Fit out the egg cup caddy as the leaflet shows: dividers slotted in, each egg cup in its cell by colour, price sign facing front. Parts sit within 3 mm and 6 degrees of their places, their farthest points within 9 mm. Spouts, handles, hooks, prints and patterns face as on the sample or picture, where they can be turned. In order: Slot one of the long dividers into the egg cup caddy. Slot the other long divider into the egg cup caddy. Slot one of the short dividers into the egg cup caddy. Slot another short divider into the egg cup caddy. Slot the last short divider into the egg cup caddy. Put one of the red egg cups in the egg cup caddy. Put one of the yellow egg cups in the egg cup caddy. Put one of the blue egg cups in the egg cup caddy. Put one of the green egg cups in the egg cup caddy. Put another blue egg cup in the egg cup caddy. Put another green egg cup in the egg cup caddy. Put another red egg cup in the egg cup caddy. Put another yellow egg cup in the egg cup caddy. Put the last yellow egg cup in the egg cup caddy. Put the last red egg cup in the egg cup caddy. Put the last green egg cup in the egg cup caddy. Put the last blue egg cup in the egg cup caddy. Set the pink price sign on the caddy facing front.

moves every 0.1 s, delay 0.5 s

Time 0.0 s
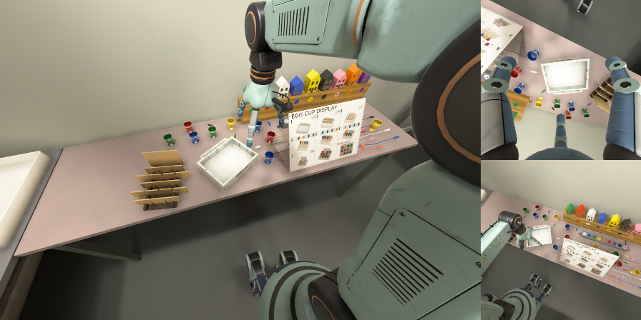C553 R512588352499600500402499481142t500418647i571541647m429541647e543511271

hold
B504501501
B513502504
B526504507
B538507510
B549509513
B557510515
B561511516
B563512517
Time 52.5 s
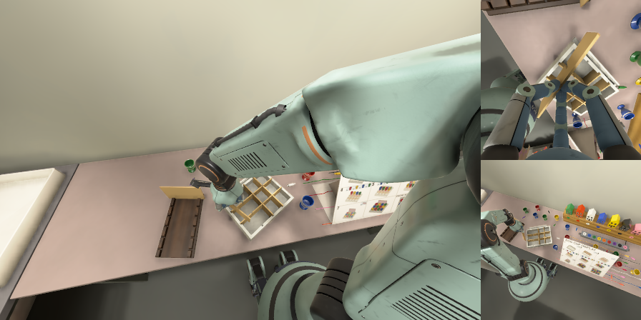C553 R489631305502600505561495579000t500491646i504504645m494504645e540510264

R503511501
R501506500
hold
hold
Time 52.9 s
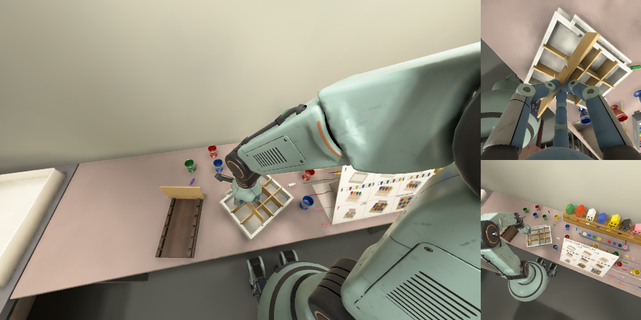C553 R505639310503600503575495566000t500491646i504504645m494504645e542510265

hold
R499503501499500502500
R498505501498499503500
R499507501
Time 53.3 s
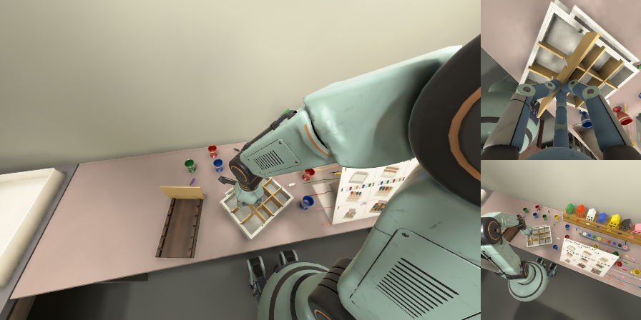C553 R506643310504600504575495566000t500491646i504504645m494504645e539511269

R500509500
R500511500
R500511500
R500510500
R500509500
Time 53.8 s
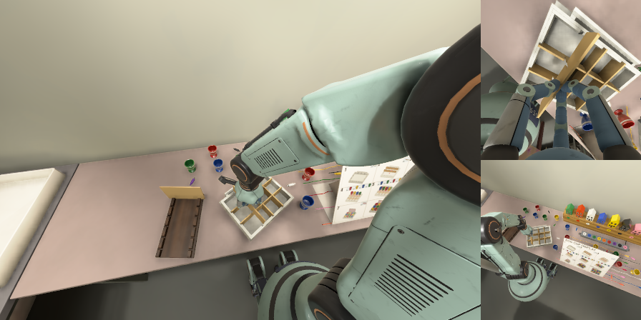C553 R506644311502600503575497566000t500491646i504504645m494504645e539511270

R500508500
R500507500
R500505500
R500503500
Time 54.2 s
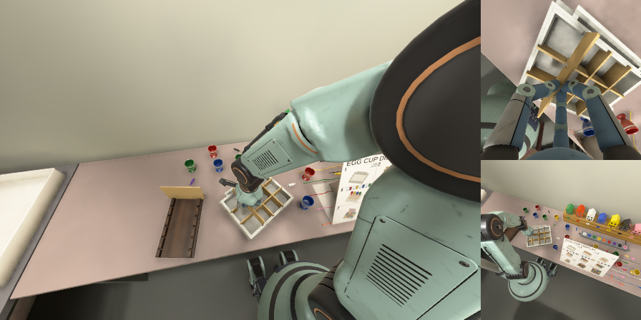C553 R506649311501600502575498566000t500491646i504504645m494504645e536513273

R500502500
hold
hold
R500506500
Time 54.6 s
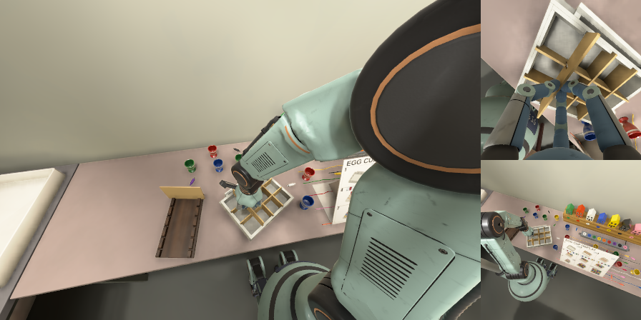C553 R506651311501600502575498567000t500491646i504504645m494504645e535514275

R500512500
R500514500
R500514500
R500512500
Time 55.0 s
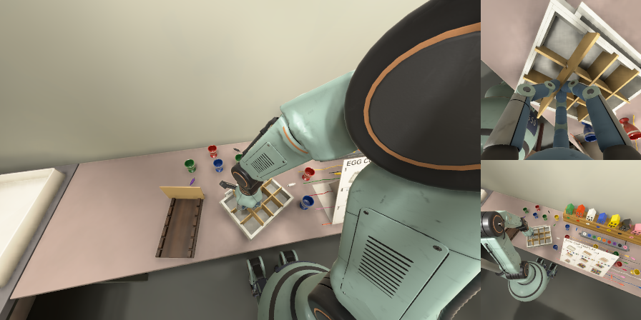C553 R506652311501600502575498566000t500491646i504504645m494504645e534514276

R501509500
R501507500
hold
R500504500
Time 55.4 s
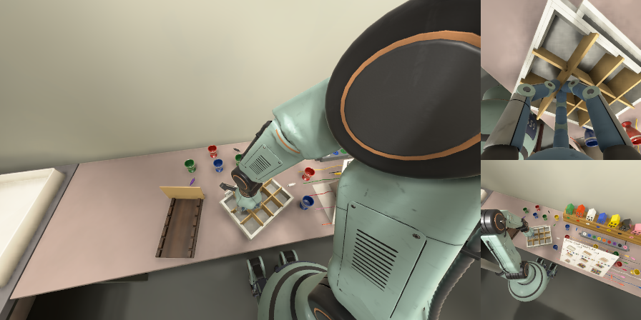C553 R505657311501600502575498567000t500491646i504504645m494504645e532516279

hold
Ri468479466m532480468
hold
Rt500522486i474483477m526484478
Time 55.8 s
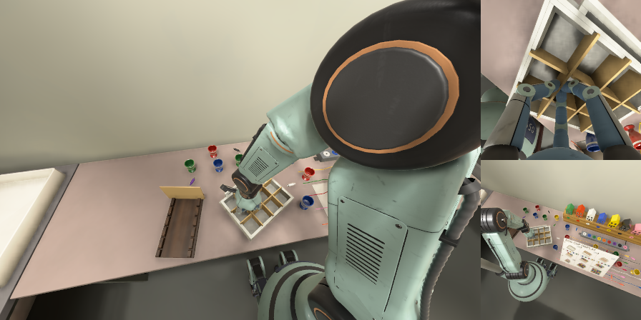C553 R505659311501600502575498566000t500491645i504504645m494504645e530518282

R500503500t500508496i490494494m510494494
R500502500t500499500i501500500m499500500
Rt500497500i502501500m498501500
R500501500t500495500i504502500m496502500
R500496500t500482500i516508500m486507500
R500489500t500470500i531516500m473514501
R500479501t500470500i533517500m471516501
R498471504t500481500i528514499
R492467514499497500500i516507500
R485467525499494500500i504501500
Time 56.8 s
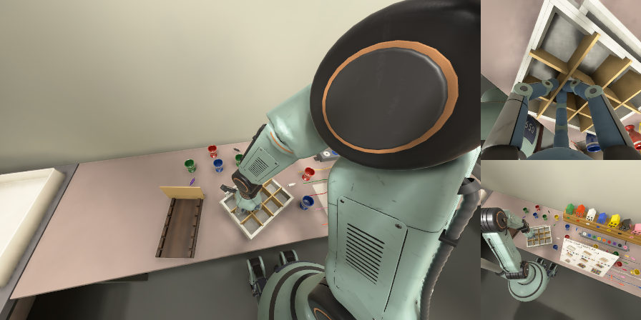C553 R506659310501600502575498566007t500486646i507507646m491507645e531518281

R479472536499490500500i498499501
R475477544500487500500
R473482548500485500500
R472486548500484500500
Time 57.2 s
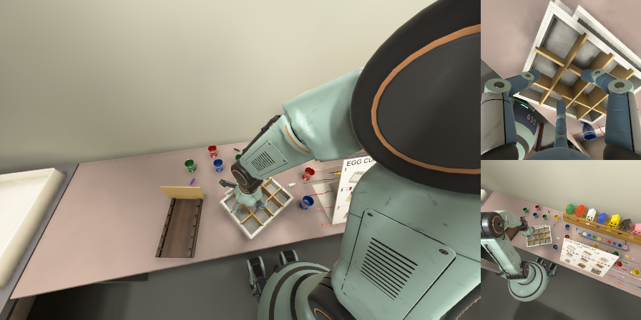C553 R505649312501600502574498567074t500455646i540524646m463522646e535514275

R472489548500484500500
R472491549500484500500
R472495549500484500500
R472499549500484501500
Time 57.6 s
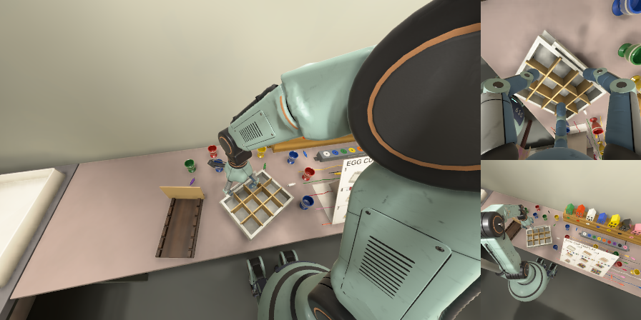C553 R495637328501600501563499578077t500454646i541523646m461523646e535514276

R472503549500484501500
R472507549500484501500
R473512548501485500500
R474516545501486500500
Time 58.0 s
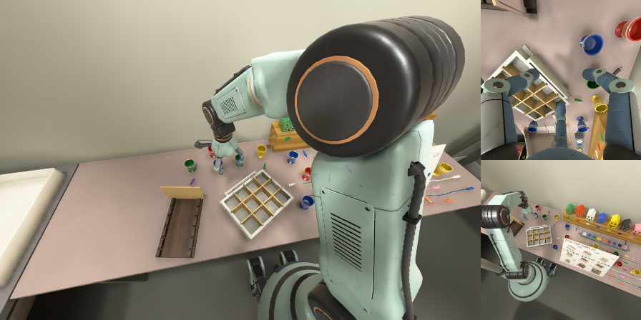C553 R483633349501600500542499591077t500454646i540523647m460523646e527522287

R477517540501488501500
R481518534501492501500
R486517526501496501500
R489517519
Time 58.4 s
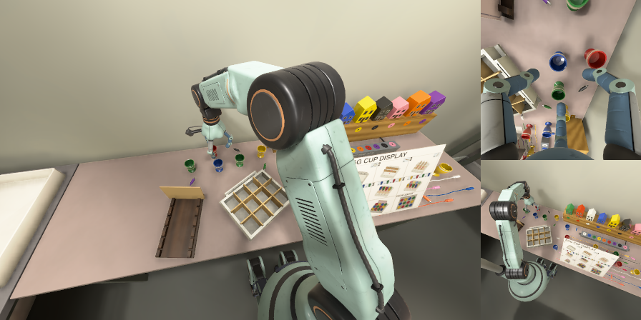C553 R471635369500600499519501598077t500454646i540523647m460523646e518536301

R493514511
R497511505
R499506502
hold
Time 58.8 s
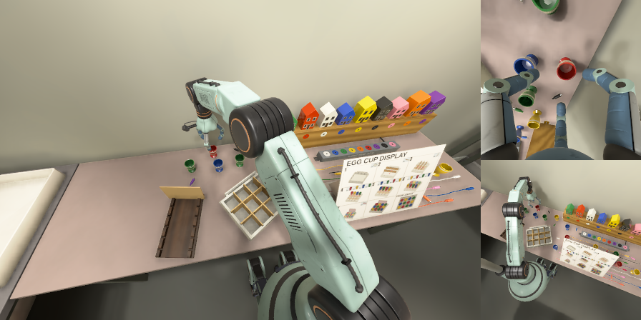C553 R462642385500600499503501600077t500454646i540523647m460523646e509557314

hold
hold
R504503494t500505500i496497500m504497500
R507506489
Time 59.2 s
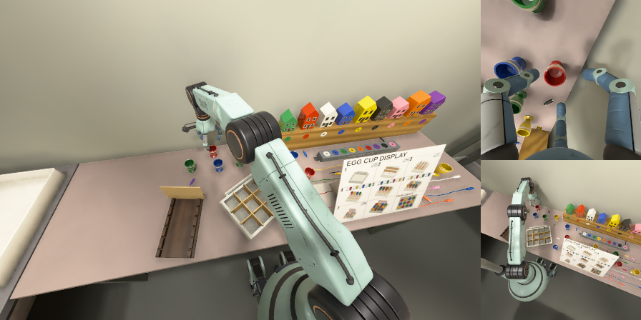C553 R460648389500600500503500600077t500454646i540523647m460523646e506568318

R506510492t500505500i496497500
R502514497t500505500i496498500m504498500
R500517500t500505500i496498500m504498500
R500516500t500505500i496498500m504498500
R500511500t500505500i496498500m504498500
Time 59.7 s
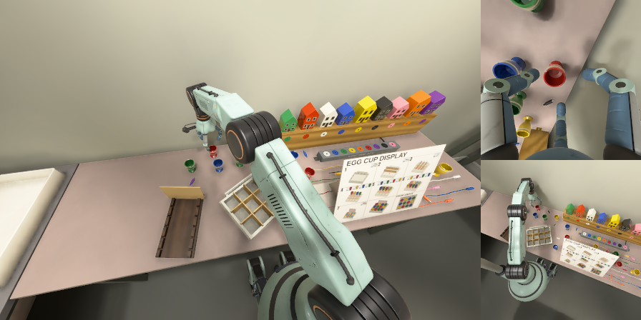C553 R460649389500600500503500600075t500455646i540523647m461523646e507567317

R500505500t500505500i496498500m504498500
Rt500505500i496498500m504498500
Rt500505500i496498500m504498500
Rt500504500i496498500m503498500
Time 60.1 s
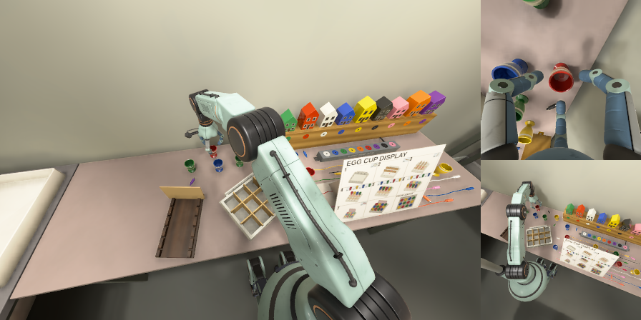C553 R461654387500600500503500600063t500461646i535520647m466520646e507565317

R500500500t500504500i496498500m503498500
Rt500504500i496497500m503498500
Rt500505500i496497500m503498500
Rt500499500i496497500m499500500
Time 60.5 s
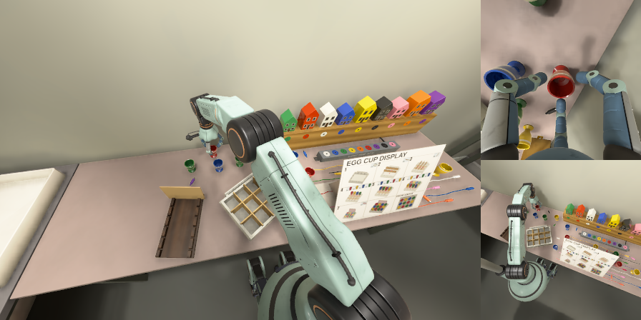C553 R461657387500600500503500600054t500467646i531518647m469518646e507567317

Rt500503499i496498499m504497499
Rt500509496i489494495m512493495
R500495500t500516494i483490492m519489492
R500488499t500516493i482490491m519489491
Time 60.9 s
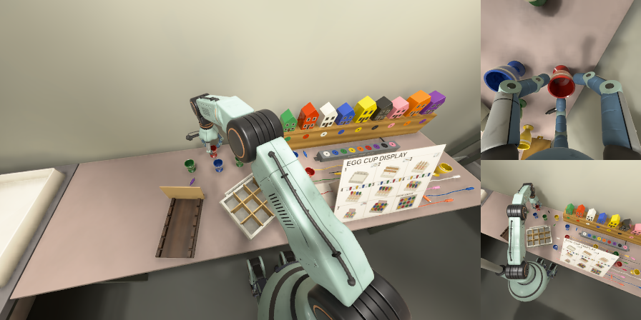C553 R461657387500600500503500600043t500472647i526515647m473516646e507567317

R501477496t500515494
R503467491m518488492
R507462480
R511462468
R515466458
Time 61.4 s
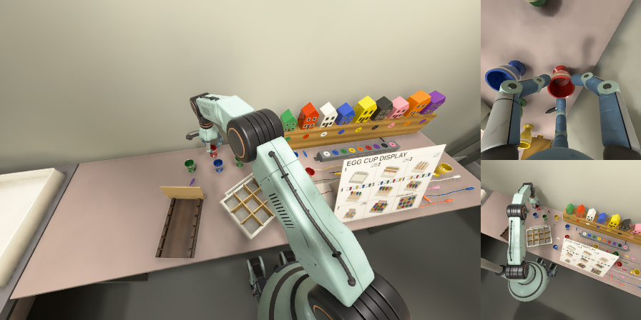C553 R461656387500600500503500600040t500473646i524513646m475515646e507566317

R517472454
R518478451499499499500
R519481449
R520486449
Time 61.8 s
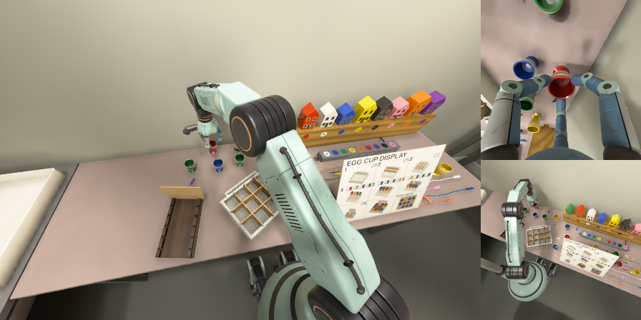C553 R463642380499600500503500600039t500474646i523513646m475515646e510555313

R521489448
R522494447
R522499448
R521506452
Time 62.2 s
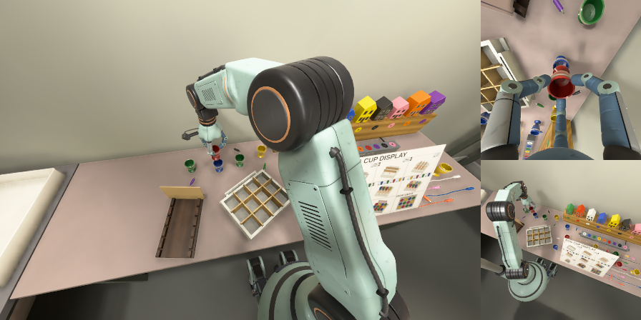C553 R470631363500600501503499600039t500474646i523513646m475515646e518533298

R520511456
R517514463
R513516472
R509517481
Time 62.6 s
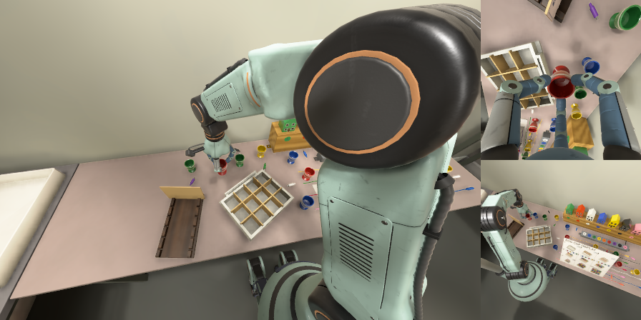C553 R480627338500600501502499600039t500474646i523513646m475515646e527519283

R505515488
R502511494
R501507498
hold
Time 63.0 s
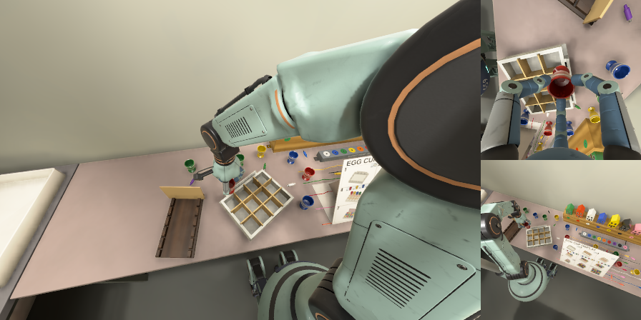C553 R487630322500600501502499600039t500474646i523513646m475515646e535513273

R500501500m518487492
hold
hold
R499505500
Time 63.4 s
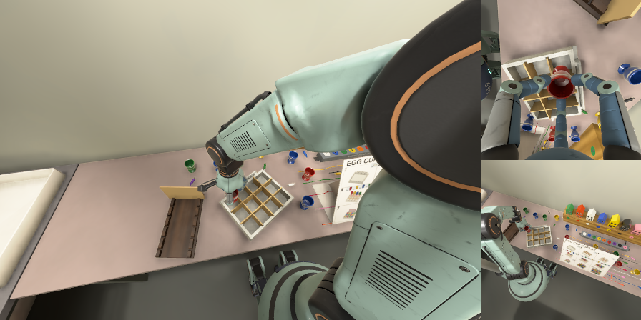C553 R490637316500600500502500600039t500474646i523513646m475515646e535513272

R499511499500500501500
R499520500
R500527500
R500528500
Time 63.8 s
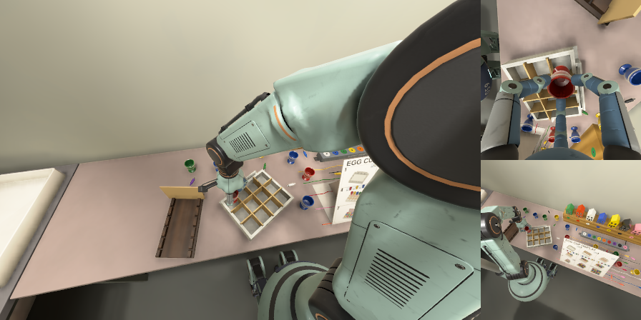C553 R490638316500600500502500600039t500474646i523513646m474515646e534513273

R500524500
R500518500
R500511500
R500506500
